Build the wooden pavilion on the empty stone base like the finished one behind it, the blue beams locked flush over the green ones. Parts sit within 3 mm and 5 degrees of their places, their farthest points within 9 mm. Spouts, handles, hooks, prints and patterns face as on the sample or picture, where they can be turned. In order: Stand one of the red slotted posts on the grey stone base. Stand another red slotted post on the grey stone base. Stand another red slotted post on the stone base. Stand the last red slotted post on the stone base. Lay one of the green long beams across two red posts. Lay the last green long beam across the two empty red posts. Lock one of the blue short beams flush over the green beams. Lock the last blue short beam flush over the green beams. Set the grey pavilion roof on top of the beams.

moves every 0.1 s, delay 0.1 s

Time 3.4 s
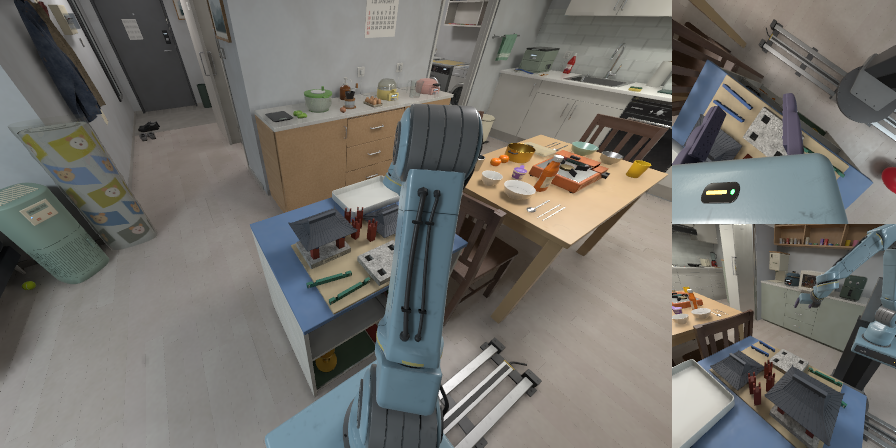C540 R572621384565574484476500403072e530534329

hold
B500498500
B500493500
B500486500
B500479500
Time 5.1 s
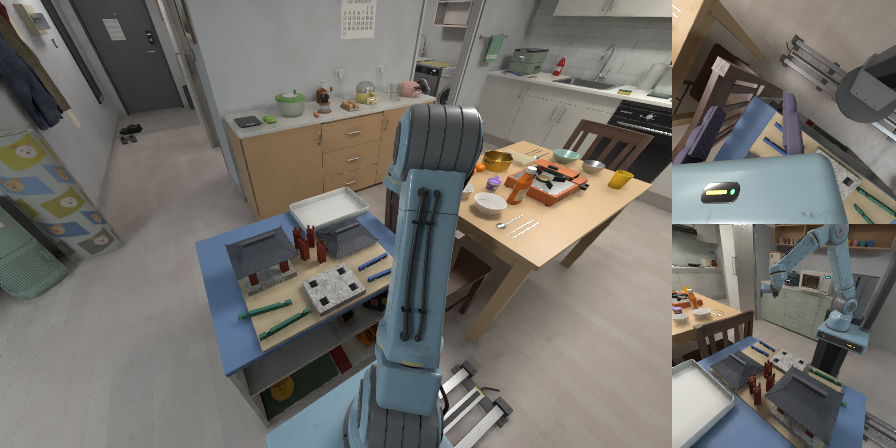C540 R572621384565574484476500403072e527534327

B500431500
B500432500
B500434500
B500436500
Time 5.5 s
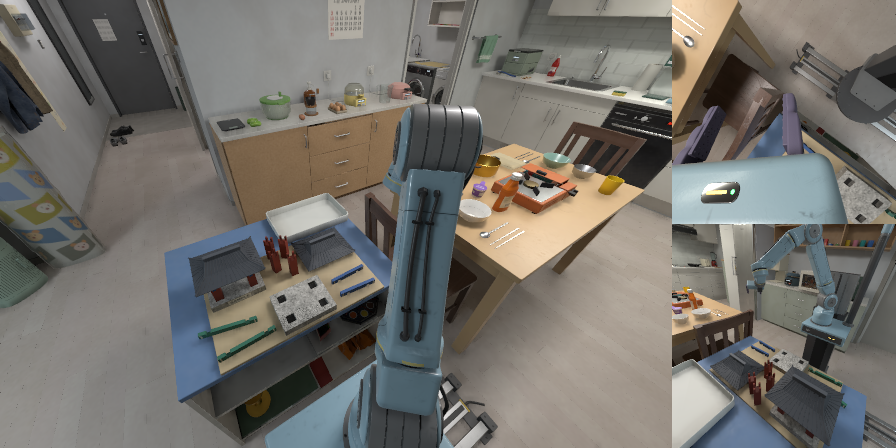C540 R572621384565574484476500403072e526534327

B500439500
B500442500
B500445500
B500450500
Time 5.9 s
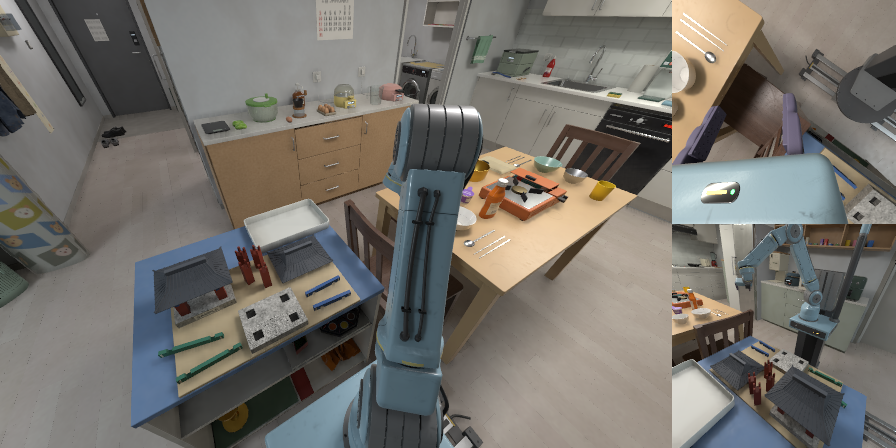C540 R572621384565574484476500403072e530534328

B500455500
B500461500
B500467500
B500473500
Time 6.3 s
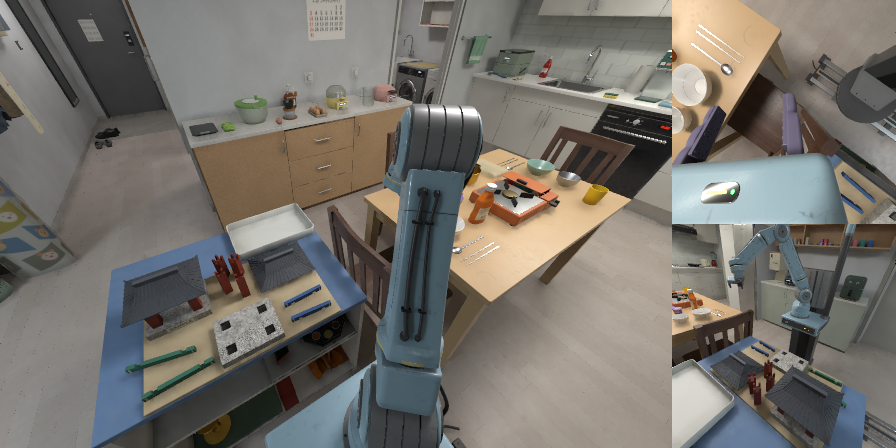C540 R572621384565574484476500403072e528534327

B500480500
B500487500
B500493500
hold
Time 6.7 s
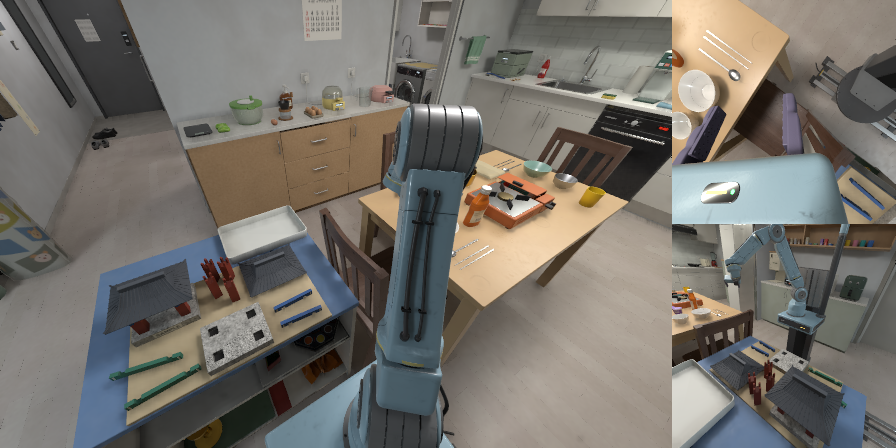C540 R572621384565574484476500403072e529534328

hold
hold
hold
R499500500500500500469
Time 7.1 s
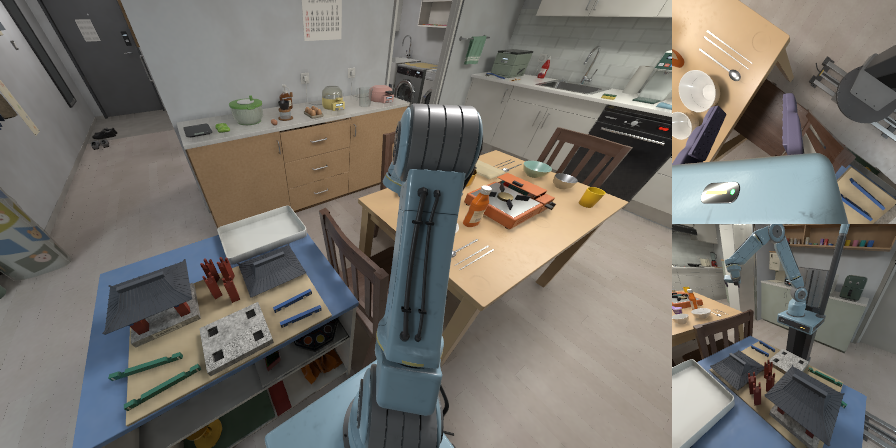C540 R572621384565574484476500403072e530534328

R493502499500503500500
R485504499499506500500
R475507499499510500500
R466509498499513500500
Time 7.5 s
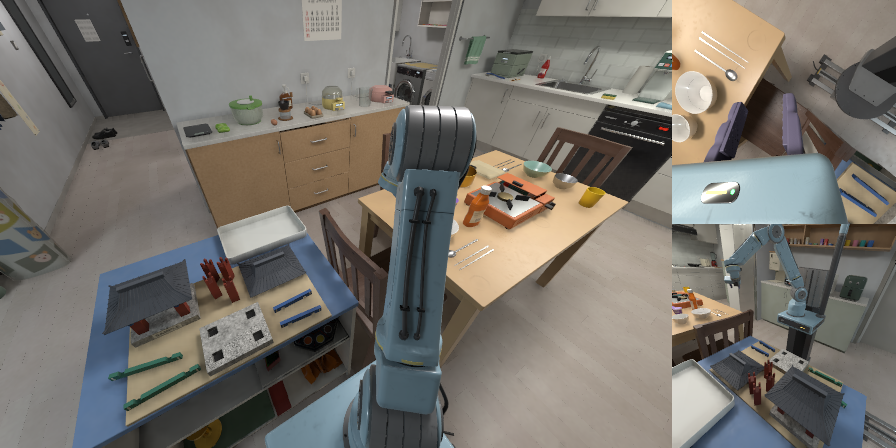C540 R567622384564574479469499405041e528534330

R459510497498516499500
R454511497498518500500
R453513497498518500500
R453512497498518500500
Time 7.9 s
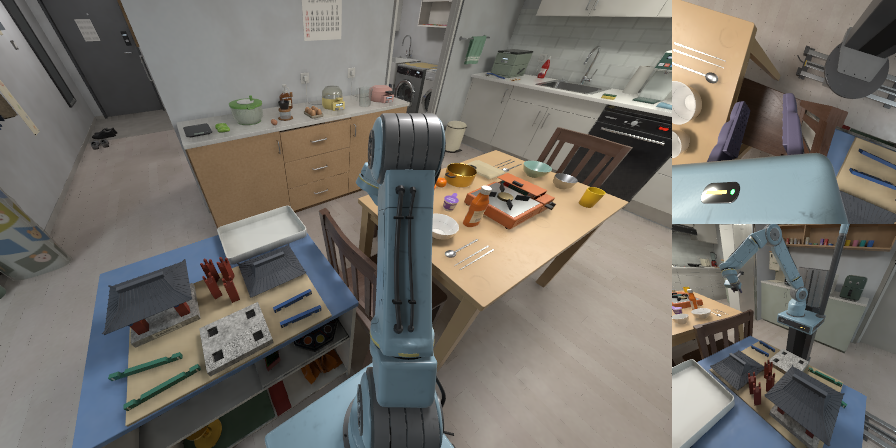C540 R549626382557573462447497415041e522539336

R452512498497518500500
R453512498497518500500
R453513498498518500500
R452513497498519500500
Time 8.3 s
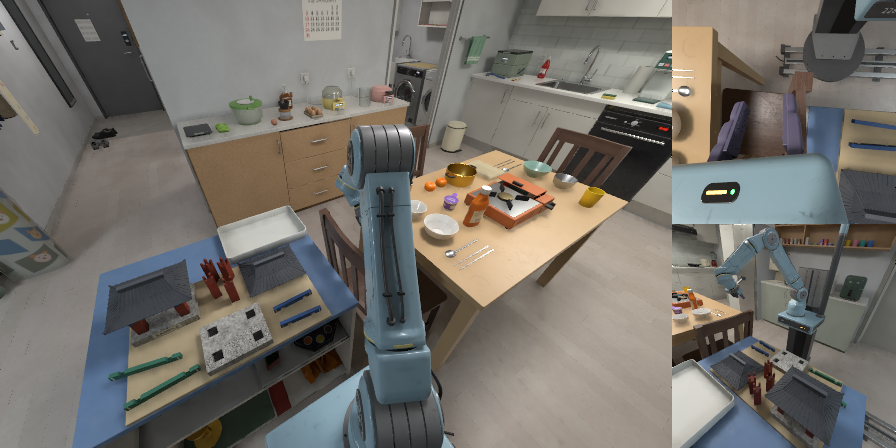C540 R530631381546571447428495431041e515545344

R452512498498519500500
R451512498498518500500e490516513
R452512498498518500500
R453512498498518500500
